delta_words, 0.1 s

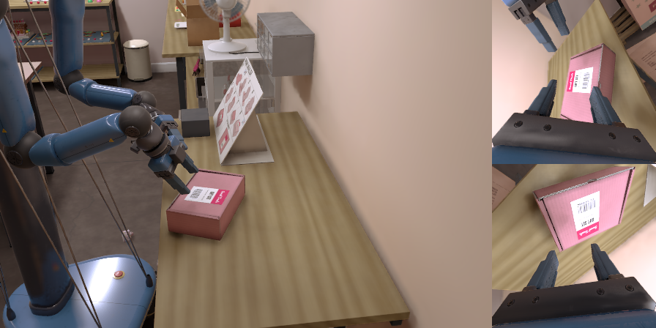R -159 633 1030, 46 86 23, 25 -38 89, 60. L -210 645 1190, 52 43 -74, -51 85 14, 60. Base. Camera 1569, 0 50 87, 100 1 0

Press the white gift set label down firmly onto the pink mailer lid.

R left 2 up 6 near 14 tipaway 0 L right 0 tipaway 0 B500500500
